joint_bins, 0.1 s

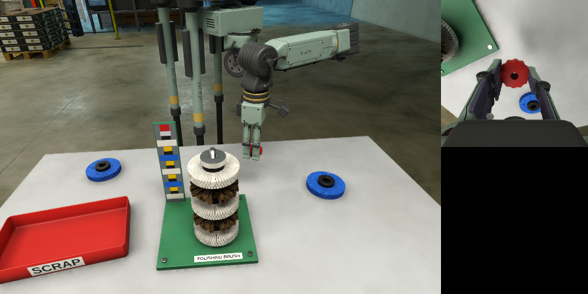R joints -26 106 81 117 72 91 -125, 575 -238 146, 0 0 -100, -55 83 0, 41. Torso joints 616. Base. Camera 1049 -675 563, -69 47 -54, 58 82 -3

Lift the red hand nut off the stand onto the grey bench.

124 123 136 135 136 123 135 69 128 128 128 128
